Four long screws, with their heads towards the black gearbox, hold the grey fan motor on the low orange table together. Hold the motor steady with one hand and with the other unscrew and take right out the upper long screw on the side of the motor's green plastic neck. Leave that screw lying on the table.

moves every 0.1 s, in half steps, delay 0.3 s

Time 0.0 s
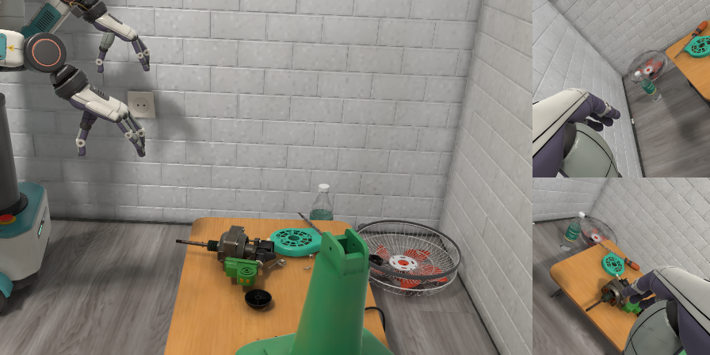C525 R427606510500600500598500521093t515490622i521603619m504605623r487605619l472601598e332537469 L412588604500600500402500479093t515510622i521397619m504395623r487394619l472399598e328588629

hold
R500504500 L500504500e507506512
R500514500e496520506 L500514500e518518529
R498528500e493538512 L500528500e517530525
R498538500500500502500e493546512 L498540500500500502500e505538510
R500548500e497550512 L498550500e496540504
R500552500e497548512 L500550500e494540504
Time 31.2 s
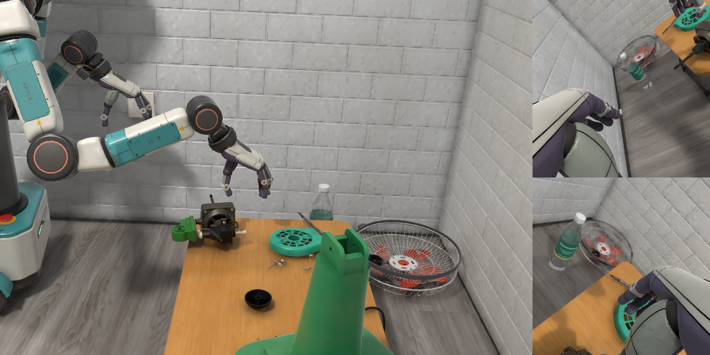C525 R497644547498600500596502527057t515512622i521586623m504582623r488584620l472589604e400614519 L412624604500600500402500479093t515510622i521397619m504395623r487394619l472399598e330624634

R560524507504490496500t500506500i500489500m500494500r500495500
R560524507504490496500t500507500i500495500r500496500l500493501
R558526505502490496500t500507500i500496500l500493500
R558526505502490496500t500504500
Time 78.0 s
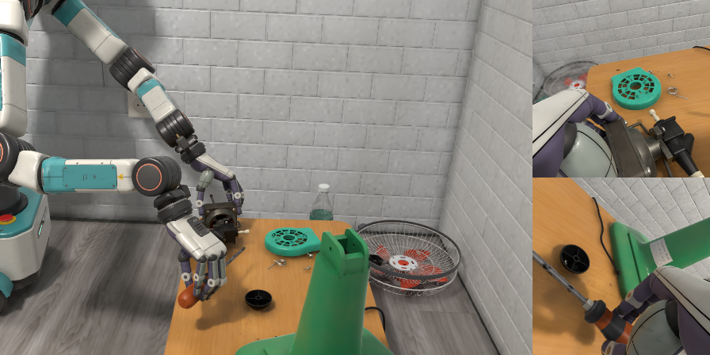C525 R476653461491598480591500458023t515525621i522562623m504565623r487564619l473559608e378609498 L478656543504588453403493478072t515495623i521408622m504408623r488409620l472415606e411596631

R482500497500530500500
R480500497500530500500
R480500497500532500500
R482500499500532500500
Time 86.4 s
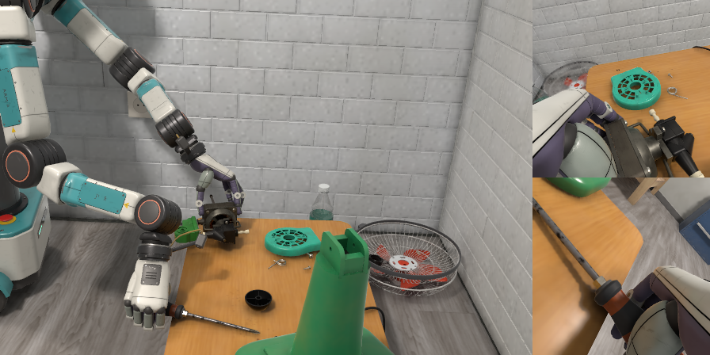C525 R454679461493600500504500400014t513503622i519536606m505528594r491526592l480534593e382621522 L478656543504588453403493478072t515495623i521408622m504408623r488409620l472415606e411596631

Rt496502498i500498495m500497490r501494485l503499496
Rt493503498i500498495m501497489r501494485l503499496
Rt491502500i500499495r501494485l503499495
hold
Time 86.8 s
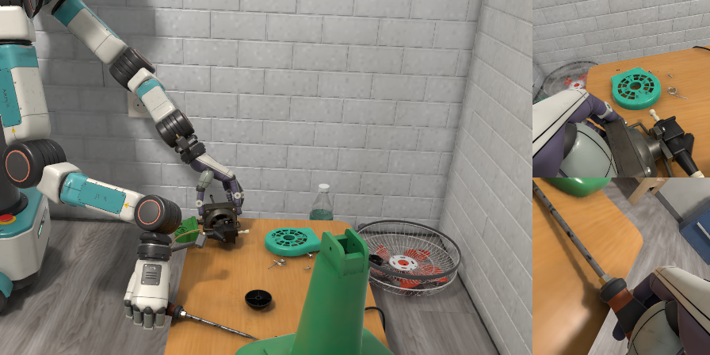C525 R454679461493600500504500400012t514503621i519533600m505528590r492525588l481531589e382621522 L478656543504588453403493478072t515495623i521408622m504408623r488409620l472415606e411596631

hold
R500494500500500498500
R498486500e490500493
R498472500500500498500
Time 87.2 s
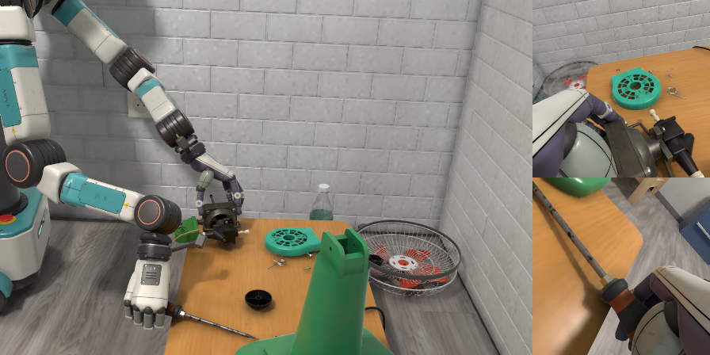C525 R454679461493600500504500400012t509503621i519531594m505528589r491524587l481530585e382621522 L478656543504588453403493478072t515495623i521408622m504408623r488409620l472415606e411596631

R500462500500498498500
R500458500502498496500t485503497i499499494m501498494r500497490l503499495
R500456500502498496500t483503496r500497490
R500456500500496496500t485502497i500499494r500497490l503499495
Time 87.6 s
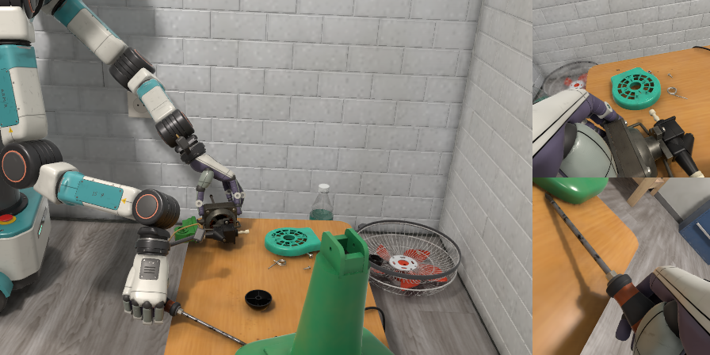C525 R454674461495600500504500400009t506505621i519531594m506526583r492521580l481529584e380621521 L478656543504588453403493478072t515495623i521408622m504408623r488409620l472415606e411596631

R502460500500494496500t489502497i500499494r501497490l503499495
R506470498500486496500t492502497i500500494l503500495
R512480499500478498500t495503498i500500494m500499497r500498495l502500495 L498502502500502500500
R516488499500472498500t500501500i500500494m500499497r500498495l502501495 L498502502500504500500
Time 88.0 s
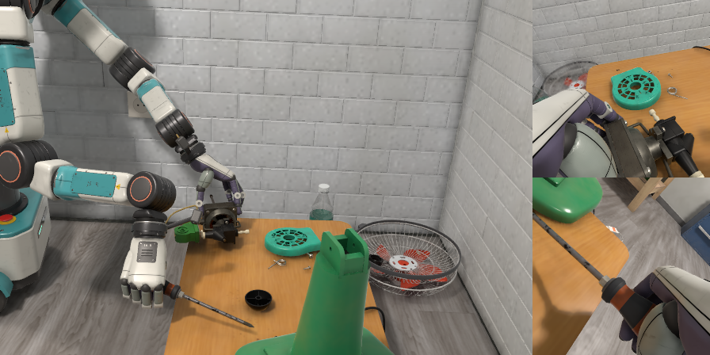C525 R454666461498600500507501400007t491506618i519530587m506525581r492520575l482528580e378621521 L478656543504588453403493478072t515495623i521408622m504408623r488409620l472415606e411596631

R518492499502468498500t506501503i500500494m500499496r500498493l502500495 L498502502500506500500
R518496501502464498500t510501504i500500493m501499495r500499491l502501495 L498502502500506500500
R520494499500464496500t510502504i500500493m501500495l502501495 L498502502500506500500
R518494499500466496500t507504502i500499492m501500495r499499492l502501495 L498502502502506500500
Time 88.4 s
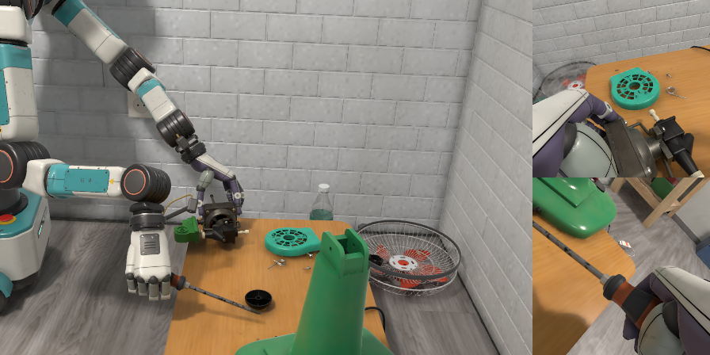C525 R457662461499600500524501403004t486508616i519531581m506524577r493518570l482528574e375620518 L478656543503588452402493480072t516495623i521408622m504408623r488409620l472415606e411596631

R518494499500466498500t502505500i500499491l502501495 L500502502502506500500
R518496501500466498500 L500502502500506500500
R518494499500466498500 L500502502500508500500
R518494499500466498500t492496498i500501497l502501496 L500502502500508500500
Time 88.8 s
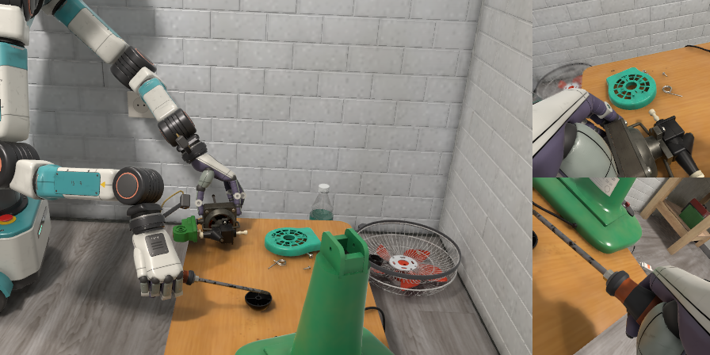C525 R462661461500600501552501415002t496510620i519531576m507524573r493518568l481528568e371618511 L478656543501588453401493485072t516496623i521408622m504409623r488410620l472415606e412595632

R518494499502466496500t487494496i499501495l502501494 L500502504500506500500
R518496501502466496500t484493494i499501494l503501494 L500502504500506500500
R516498503500466498500t487497494i498501493l503501493 L500502504500506500500
R514498505500466500500t493501496i499500491l503501492 L500502504500506500500
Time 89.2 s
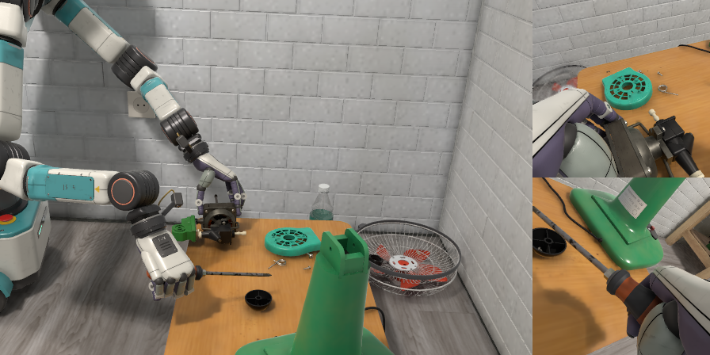C525 R466660461501600501571500429003t493510619i520532576m507524573r493518567l481529566e370615506 L478656543499588452401493489072t516496623i521408622m504409623r488410620l472415606e412595632

R514498507502466498500t500505500i499499491 L500502504500506500500
R514500509502466498500
R514500507500466498500 L500502504502502500500
R514500509500466500500 L500504504502502500500
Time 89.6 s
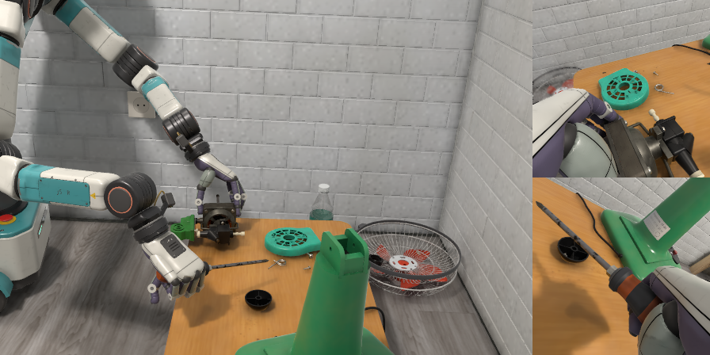C525 R470660462501600502588500453008t480506613i519532573m507524571r493518566l481529565e369609497 L478656543497588452400493494072t516496623i521408622m504409623r488410620l472415606e413595634

R512502509502466500500
R512502509502464498500 L500508504
R514500507502466498500
R514500507502466500500 L500510504
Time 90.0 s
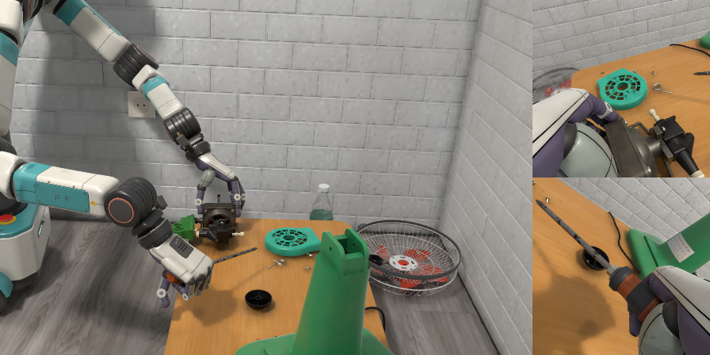C525 R472661464501600502597500475005t482508614i519532573m507524571r493518566l481529565e370605492 L478656543496588453400493495072t516496623i521408622m504409623r488410620l472415606e413594633

R514500509502466500500 L500512504
R513502511502466498500
R513502513500466498500
R513504515500466500500 Lr500507500
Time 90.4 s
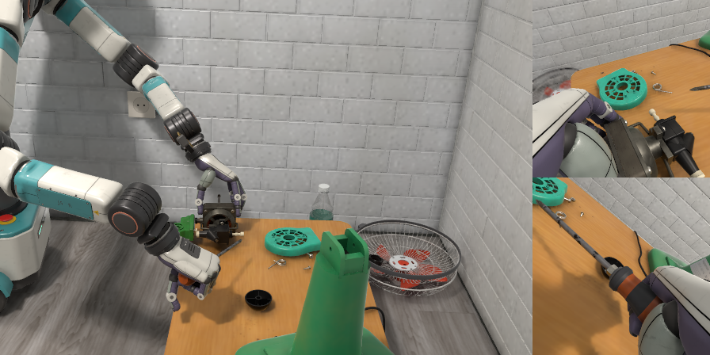C525 R475661466500600503600500501004t482509614i519532573m507524571r493518566l481529565e374600487 L478656543496588453400493496072t516496623i521408622m505409623r488410620l472415606e413594633

R513506519500466500500
R511506525500468500500
R506506528502474500500
R502504534502484500500
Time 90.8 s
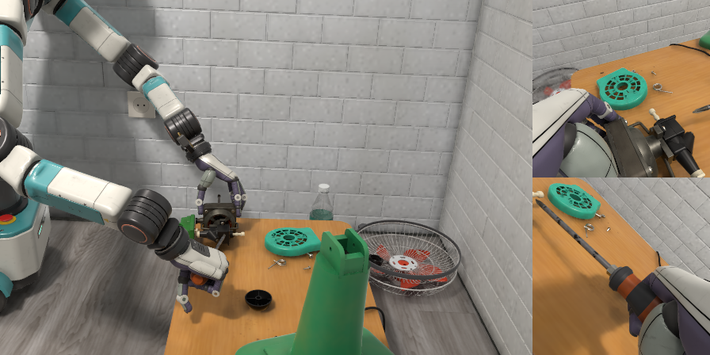C525 R478663469500600504595499530004t482509614i519532573m507524571r493518566l481529565e383598486 L478656543496588453400493496072t517496623i521408622m505409623r488410620l472415606e413594633

R500504538500492500500
R496504540
R496508546i500499501l502500499 L498510500t498453486r500508501
R496510542i501499501 Lt504451486i500533498m500515498r499506500
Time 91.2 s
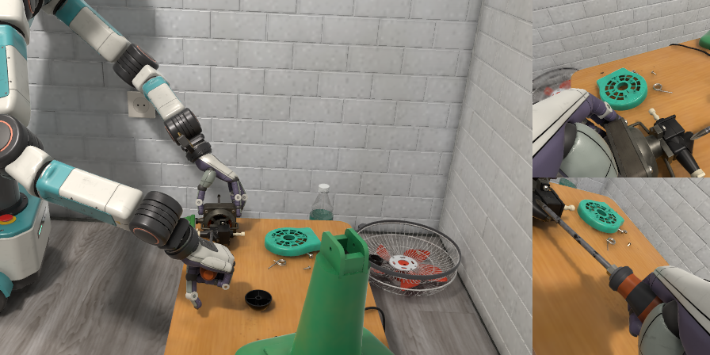C525 R479664475499600504590499543004t482509614i519532573m507524571r493518566l481529565e386598487 L478656543496588453400493495072t517496623i521408622m505409623r489410620l472415606e413594633

R496512536l502499499
R497512528i501499498l503500497 Lt509451487r499505500
Ri500500496l503500495 Lr500506500
Ri500500495l503501494 Lt502450486m500514499
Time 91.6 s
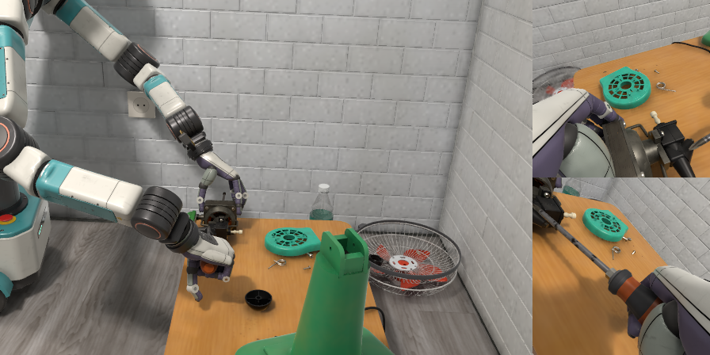C525 R479663481500600507590497544004t482509614i519531575m507524572r492518566l480528566e384599488 L478656545495588453400492496072t509496623i522409622m504408623r488409620l472415606e413594635

hold
R500500500498500500500
Ri499500500l503501499 Lt501451486m501514499r500506500
Ri498500500l503501498
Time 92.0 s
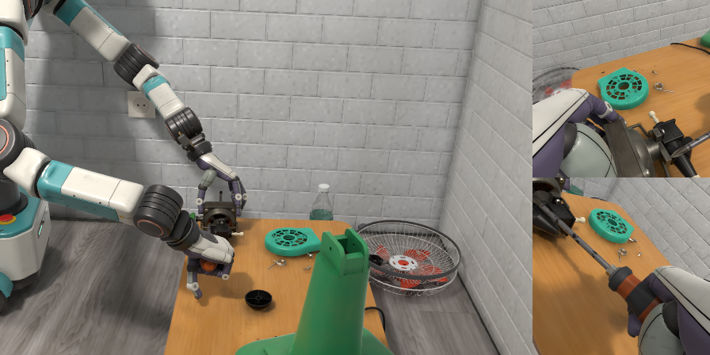C525 R479665483499600504590499544004t482509615i520531574m507524571r493518566l481528565e382601489 L478656544495588453400492496072t513496623i522410622m503409622r488410619l472415606e413594634

R500498498502500502500i497500499l503501497
R500498496504500502500l503500495 Lt500451486
R500498496506500502500i498500498l503500494
R498498496510502505500i500500497l503500493
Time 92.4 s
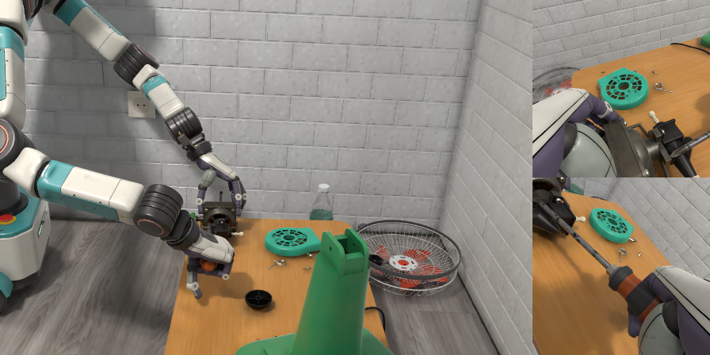C525 R478665483499600504590499544004t482509615i518532574m507524571r493518566l481529566e382600489 L478656544495588453400492495072t513496623i522410622m504409622r488410619l472415606e413594634

R496496498510502505500
R494498498510500505500 Lt500451486
R492500500510500503500
R492502502508502500500
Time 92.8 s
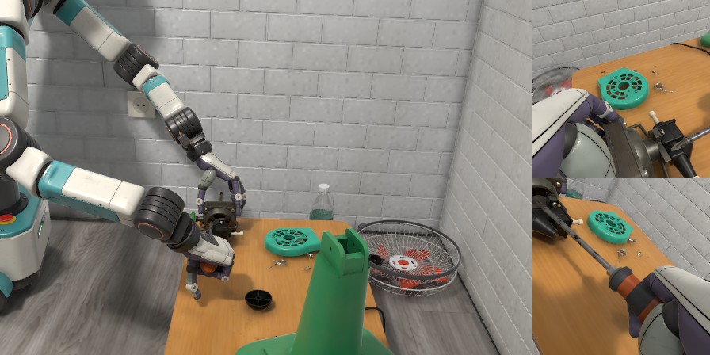C525 R478664483496599510590499543004t482509615i518532574m507524571r493518566l481528565e384600489 L478656544495588453400492495072t512496623i522410622m504409622r488410619l472415606e413594634

R492502502 Lt499451486
R496500500502500500500
hold
R500500500
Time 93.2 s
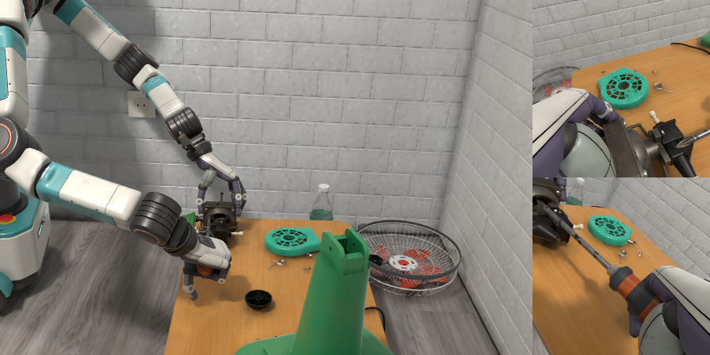C525 R476664483495599516591498542004t482509615i518532574m507524571r493518566l481528565e384600489 L478656544495588453400492495072t511496623i522409622m504409622r488410619l472415606e413594634

hold
hold
hold
hold
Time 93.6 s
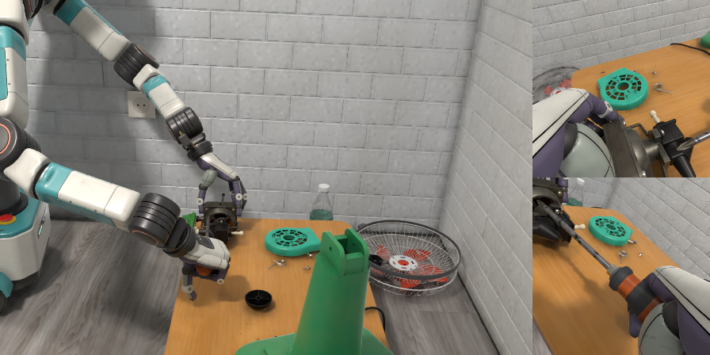C525 R476664483495599516591498542004t482509615i518532574m507524571r493518566l481528565e384600489 L479656543495588453400492495072t509496623i522409622m504408622r489409619l472415606e413594633

R500500500
hold
hold
hold
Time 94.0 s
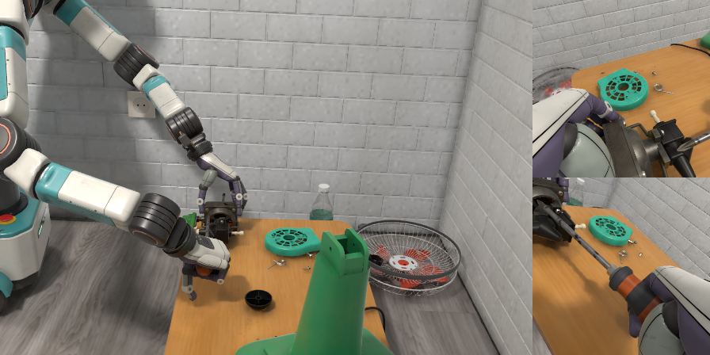C525 R476664483495599516591498542004t482509615i518532574m507524571r493518566l481528565e384600489 L479656543495588453400492495072t509495623i522409622m504408622r489409619l472415606e413594633

hold
Rt507510503i502499499l502501499
Rt507511503
Rt505509502i503499498l502501498
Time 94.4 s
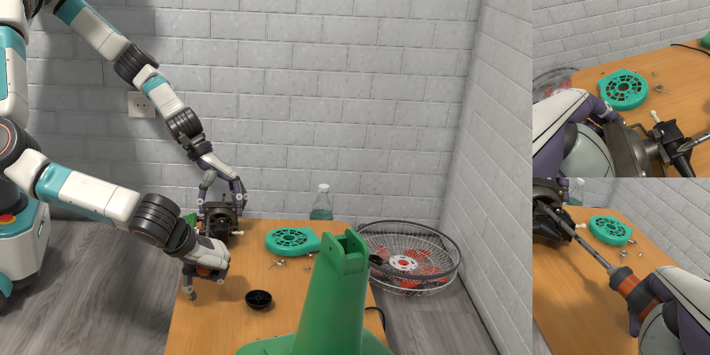C525 R476665483495599516591498542004t482509615i518532574m507524571r493518566l481528565e384600489 L479656543495588453400492495072t509495623i522409622m504408622r489409619l472415606e413594633

Rt498504500i502499497l502501496
Rt495500499i500500496l503501495 Lm502516499r500508501
Rt494499498i498500495l503500494
Ri496501496l504500493
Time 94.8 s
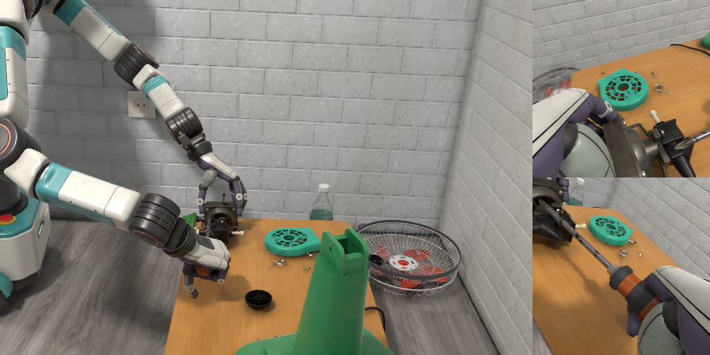C525 R476665483495599516591498542000t489515617i521531574m507524571r493518567l481529566e384600489 L479656543496588453400492495072t509495623i522409622m504408622r489409619l472415606e413594633

Ri498500500l502500499
Rt500503500l502500499
Rt503505501i499500500l502500498 Lr499507501
Rt505507502i500500499l503500497
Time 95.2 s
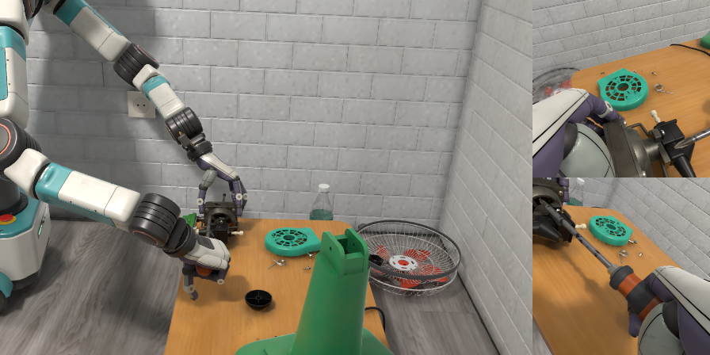C525 R476665483495599516591498542001t484512616i519532573m507524571r493518566l481529565e384600489 L479656543495588453400492495072t509495623i523409622m505408622r489408619l472415606e413594633

Ri500500498l503500496
Ri501500497l504501495
hold
hold
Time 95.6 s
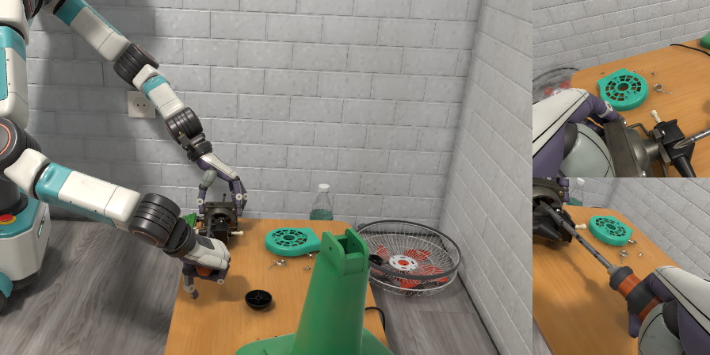C525 R476665483495599516591498542000t488515617i519531575m507524571r493518566l481528565e384600489 L479656543495588453400492495072t509495623i523409622m505408622r489408620l472415606e413594633

hold
Ri499500499l502500499
Rl501500498
Ri498500499l501500497
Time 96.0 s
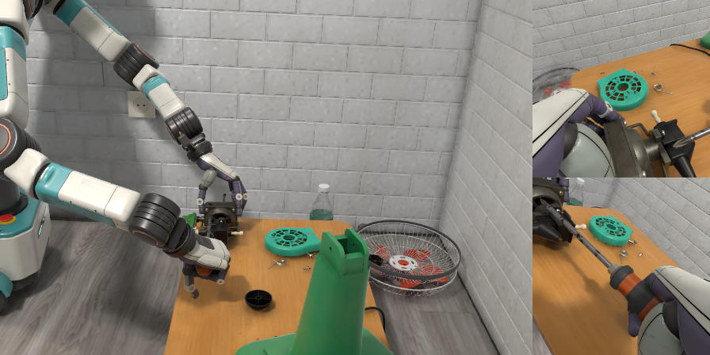C525 R476665483495599516591498542000t489516618i520532574m507524571r493518566l481529565e384600489 L479656543495588453400492495072t509495623i523409622m505408622r489408620l472415606e413594633

Ri498499498l501501496
Ri499499497l502501495
Rl503501495
Lt502452487i498532499r499506500
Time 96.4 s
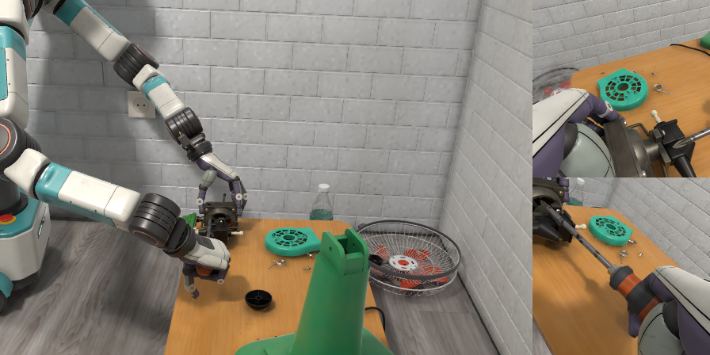C525 R476665483495599516591498542000t489516618i518532574m507524571r493518566l480528565e384600489 L479656543495588453400492495072t509495623i523409622m505408622r489408620l472415606e413594633

Ri502500499l504500499
Ri502501498
Ri502501498l505500498 Lm500516500r499508501
Rt519495503i501501497l504500496
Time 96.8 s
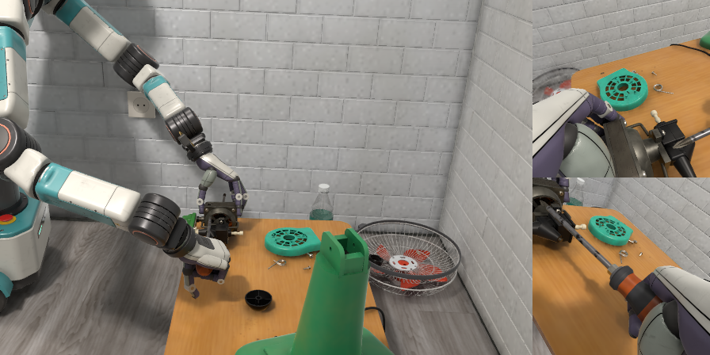C525 R476665483495599516591498542000t490516618i518531574m507524571r493518566l481529565e384600489 L479656543495588453400492495072t509495623i523409622m505408622r489408619l472415606e413594633

Rt524495503i500500497l504500495
Rt525496502i498500496l503501494
Rt519498500i496499497l501501495 Lt503453487m500517499r499506500
Rt515497501i496499498l500502496
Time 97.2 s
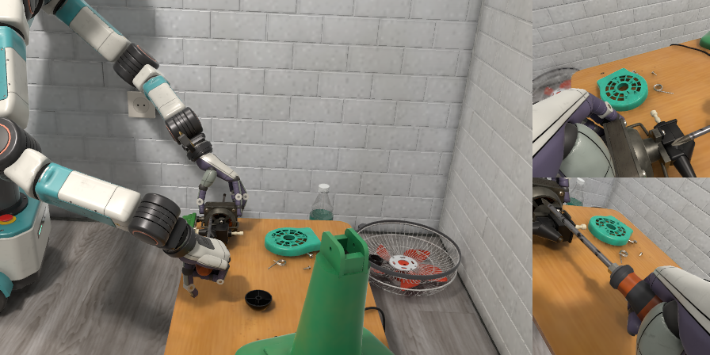C525 R476665483495599516591498542000t499514620i521532574m508524571r493518566l482528565e384600489 L479656543495588453400492495073t509495623i523408622m505407623r489408620l472415606e413594633

Rt513496500i496499498
Rt512497500i498499498 Lr499508501
Rt511498499i500499497l502501496
Rt510499499i503500497l503501496
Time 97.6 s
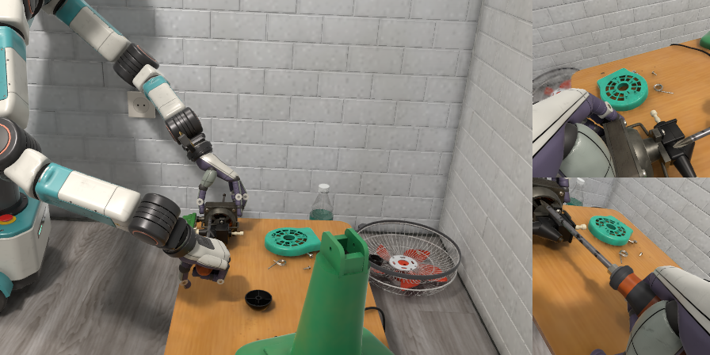C525 R476665483495599516591498542004t527509622i517531574m507524571r493517565l480529564e384600489 L479656543496588453400492495073t510495623i523408622m505407623r489408619l472415606e413594633

Rt510500498i504500497l505501496
Rt510500498i505501498l506500496 Li498534499r499506500
hold
Rt515500496i497501501l499500500
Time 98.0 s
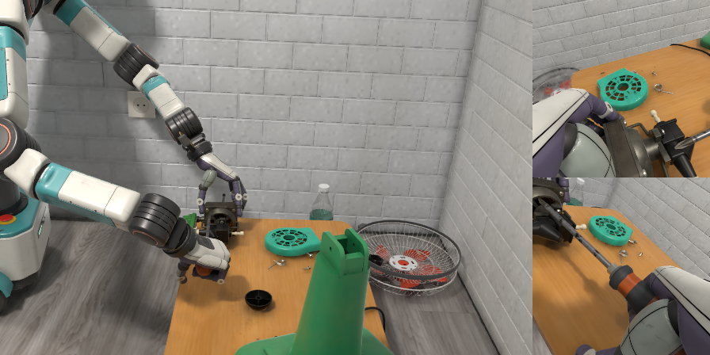C525 R476665483495599516591498542006t540507620i519531573m507524571r493517565l481529564e384600489 L479656543496588453400492495073t510495623i523408622m505407623r489408620l472415606e413594633

Rt517501494i496500502
Rt517502493i496500502l498501500 Lt501453487r499508501
Rt516503492i496500501l497501499
Rt515503492i498500499l499501498
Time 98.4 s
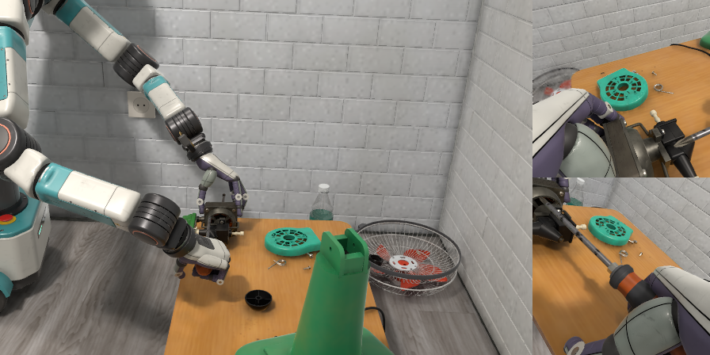C525 R476665483495599516591498542006t553507617i520532574m508524571r493517565l481528565e384600489 L479656543496588453400492495073t510495623i523407622m505407623r489408619l472415606e413594633

Rt515503491i501500498l501501497
Lr499506500
Rt510503492l504499500
Ri501500499l506499500
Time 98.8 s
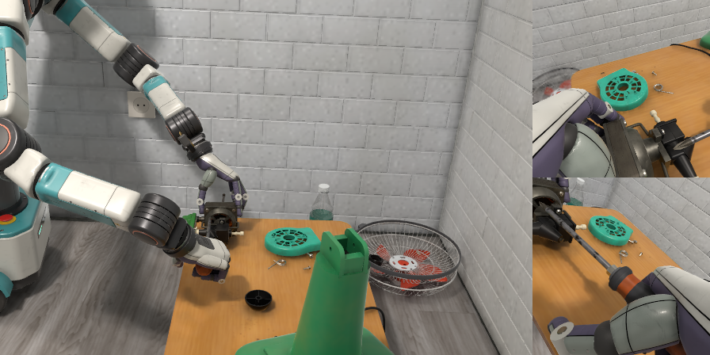C525 R476665483495599516591498542002t576511606i517532575m507524571r493517565l478529564e384600489 L479656543496588453400492495073t510495623i523408622m505407623r489408620l472415606e413594633

Ri501500498l506498500
Rl507499499 Lr499508501
Ri500499498l505500498
Ri500499498l502501498
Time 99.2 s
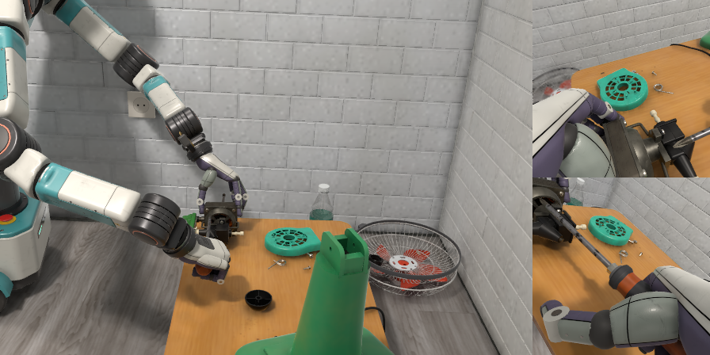C525 R476665483495599516591498542000t586513598i519532574m507524571r493517565l481528565e384600489 L479656543496588453400492495073t510495623i523407622m505407623r489408619l472415606e413594633

Rl500502499
Ri499500498l499502499 Lr499506500
Rl498503499
Rl498502498
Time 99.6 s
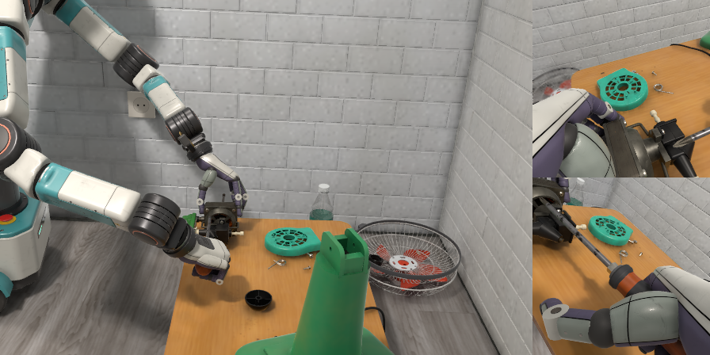C525 R476665483495599516591498542000t586514598i519531573m507524570r493517565l481527565e384600489 L479656543496588453400492495073t510495623i523407622m505407623r489408620l472415606e413594633

Rl499502498 Lr499508501
Ri500501499l501500497
Rl504499498
hold
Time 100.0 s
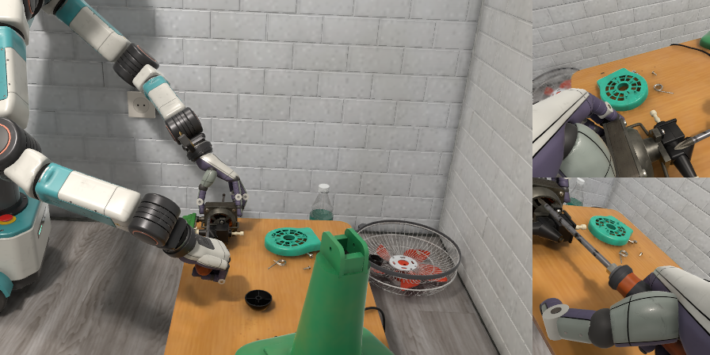C525 R476665483495599516591498542000t586514598i519531573m507524571r493517565l479530564e384600489 L479656543496588453400492495073t510495623i523407622m505407623r489408619l472415606e413594633

Ri500499500l503499500 Lt500453487r499506500
Rl503499500
Ri501499499
hold
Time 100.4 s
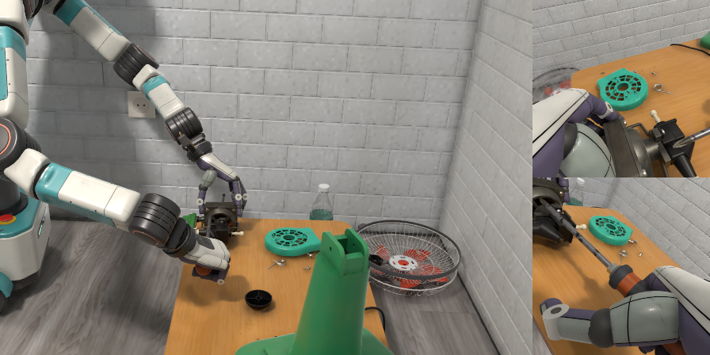C525 R476665483495599516591498542000t586514598i519532574m507524571r493517565l480529564e384600489 L479656543496588453400492495073t510495623i523407622m505407623r489408620l472415606e413594633

Ri500500499l502500499 Lr499508501
Rl501501498
Ri499501498l501501497
hold
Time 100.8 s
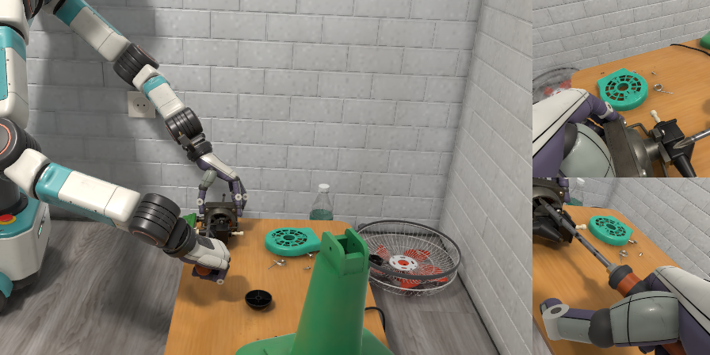C525 R476665483495599516591498542000t586514598i520531574m507524571r493517565l481528565e384600489 L479656543495588453400492495073t510495623i523407622m505407623r489408619l472415606e413594633

hold
Lr499507500
Ri500499500l502500500
hold
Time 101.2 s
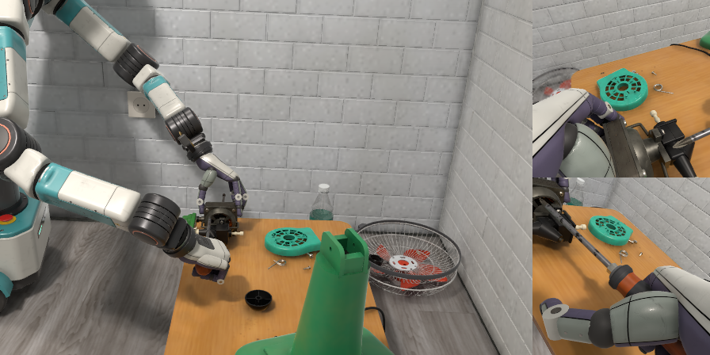C525 R476665483495599516591498542000t586514598i519532573m507524571r493517565l480528564e384600489 L479656543495588453400492495073t510495623i523408622m505407623r489408620l472415606e413594633

hold
hold
Ri500500499l502501499
Ri500501498
